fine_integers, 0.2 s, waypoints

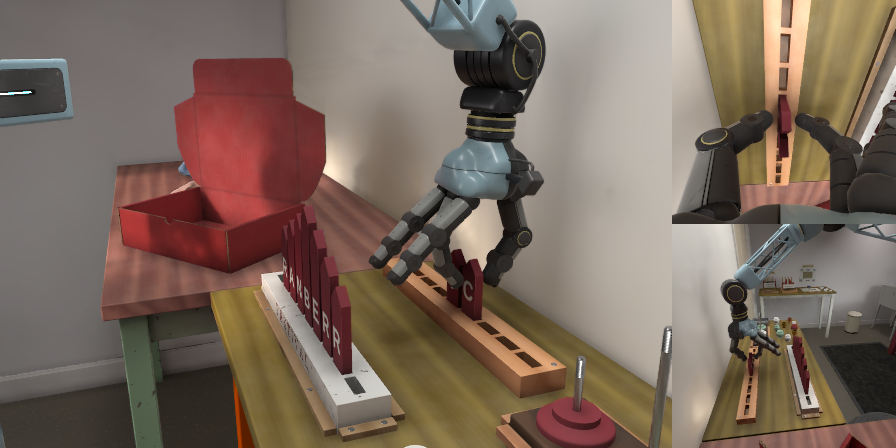R 667 469 91, -5 -7 -100, -63 -77 8, 30, tips 0 -27 176, 30 124 157, 0 25 178, -30 125 157. Base. Camera 933 -273 385, -52 80 -28, 84 54 -3
66679,46893,9062,28815,-10338,-418,2969,0,-2749,17590,3034,12431,15714,0,2549,17781,-3034,12453,15692,0,0,0

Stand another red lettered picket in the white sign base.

66625,46936,8496,28837,-10342,-370,3005,0,-2741,17598,3034,12370,15746,0,2635,17776,-3034,12511,15683,-5,0,-2
